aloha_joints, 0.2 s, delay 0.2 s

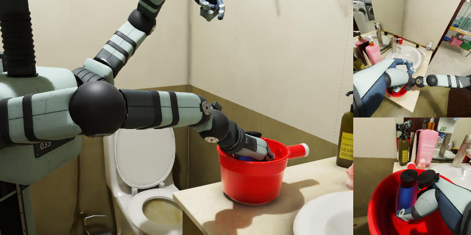R joints 104 -4 71 71 26 3 -5, 548 231 88, -17 65 -74, 97 24 -1, 60, tips 13 3 104, 18 76 105, 3 76 105, -11 68 102. L joints 161 55 72 86 73 -52 -8, 412 207 439, -16 -81 -57, -97 2 23, 0, tips 28 -66 79, 25 -92 102, 4 -34 54, -8 -31 49. Torso joints 675. Camera 673 -631 451, -34 89 -29, 93 36 0
[2.803, 0.956, 1.261, 1.502, 1.271, -0.905, -0.139, 0.00, 0.028, -0.066, 0.079, 0.025, -0.092, 0.102, 0.004, -0.034, 0.054, -0.008, -0.031, 0.049, 1.823, -0.078, 1.231, 1.241, 0.450, 0.052, -0.091, 0.75, 0.013, 0.003, 0.104, 0.018, 0.076, 0.105, 0.003, 0.076, 0.105, -0.011, 0.068, 0.102, 0.675]

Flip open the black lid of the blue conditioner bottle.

[2.802, 0.955, 1.261, 1.501, 1.271, -0.905, -0.139, 0.00, 0.028, -0.065, 0.080, 0.025, -0.092, 0.102, 0.004, -0.034, 0.054, -0.008, -0.031, 0.049, 1.823, -0.076, 1.231, 1.243, 0.451, 0.052, -0.091, 0.88, 0.013, -0.004, 0.104, 0.018, 0.083, 0.105, 0.003, 0.083, 0.106, -0.011, 0.078, 0.102, 0.675]
